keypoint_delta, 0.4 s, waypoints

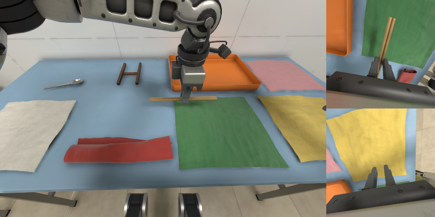R 454 252 213, 0 100 0, 3 0 -100, 20. L 66 270 284, 0 100 0, 3 0 -100, 14. Base. Head 0 49. Camera 344, 0 75 66, 100 0 0

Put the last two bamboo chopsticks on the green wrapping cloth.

R500500500 L595512413501501504501501495 E500500
